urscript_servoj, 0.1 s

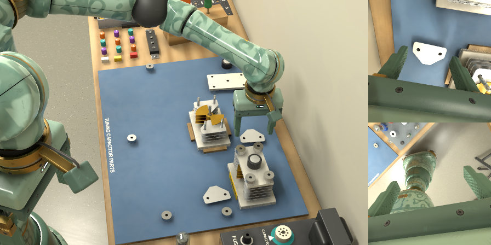R joints 137 47 -102 106 -101 127 -166, 385 -221 1308, -1 0 -100, 0 -100 0, 110. L joints 71 37 -78 52 104 -92 -26, 570 364 911, 0 0 -100, -93 -38 0, 73. Torso joints 408. Base. Camera 663 -512 1864, -20 65 -73, 95 30 0
servoj([2.3890, 0.8127, -1.7759, 1.8434, -1.7669, 2.2107, -2.8888]) # right
rq_move(0) # right
servoj([1.2365, 0.6489, -1.3535, 0.9143, 1.8191, -1.6126, -0.4469]) # left
rq_move(87) # left
set_torso([0.408])
set_base([0.000, 0.000, 0.0000])

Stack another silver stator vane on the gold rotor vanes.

servoj([1.2342, 0.6496, -1.3543, 0.9143, 1.8167, -1.6089, -0.4429]) # left
set_base([0.000, 0.000, 0.0001])
